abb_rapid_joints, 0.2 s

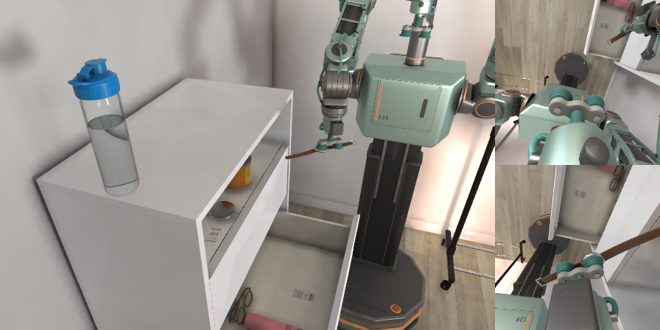R joints 161 -10 1 108 -14 -51 -17, 501 -172 1243, 2 0 -100, 53 -85 1, 0. L joints 164 4 56 75 -60 -108 114, 318 -10 1527, 0 0 -100, 0 -100 0, 40. Torso joints 785. Camera 1447 13 1794, -76 -36 -54, -41 91 -3
T_ROB_R: MoveAbsJ [161.2,-9.7,1.3,107.6,-13.8,-51.0,-16.9], vmax, fine, tool0;
T_ROB_R: g_MoveTo 0.0;
T_ROB_L: MoveAbsJ [163.8,4.2,55.7,74.9,-60.5,-108.2,113.5], vmax, fine, tool0;
T_ROB_L: g_MoveTo 40.0;
Set_torso [785.5];

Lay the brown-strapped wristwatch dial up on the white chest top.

T_ROB_R: MoveAbsJ [164.8,-7.3,1.6,103.3,-15.3,-59.8,-15.4], vmax, fine, tool0;
T_ROB_L: MoveAbsJ [163.9,4.2,55.5,75.0,-60.8,-108.0,113.7], vmax, fine, tool0;
Set_torso [786.4];
